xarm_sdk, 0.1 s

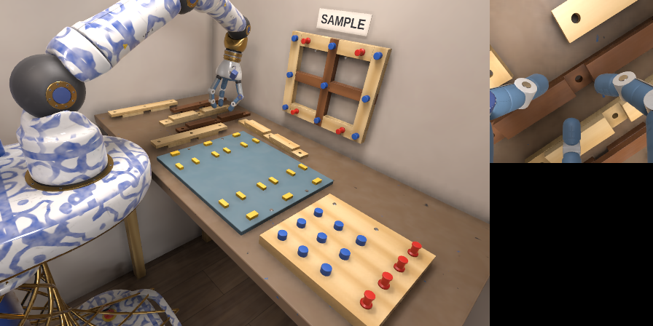R 579 176 917, -24 -1 -97, -49 87 11, 47, tips 0 -32 146, 28 16 146, -27 16 146. Base. Camera -25 -615 1276, 58 63 -51, 76 -65 6
arm.set_servo_cartesian([578.6, 176.4, 917.0, 173.5, -12.0, -149.4])
arm.set_gripper_position(283)
arm.move_thumb(0.0, -31.7, 146.4)
arm.move_index(27.6, 16.0, 146.3)
arm.move_middle(-27.0, 16.0, 146.2)
base.move(0.0, 0.0, 0.0)

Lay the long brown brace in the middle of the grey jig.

arm.set_servo_cartesian([585.8, 185.6, 901.7, 173.6, -11.3, -149.3])
arm.set_gripper_position(287)
arm.move_thumb(0.0, -32.0, 146.5)
arm.move_index(28.1, 16.2, 146.4)
arm.move_middle(-27.3, 16.3, 146.3)
base.move(0.1, 0.0, 0.0)
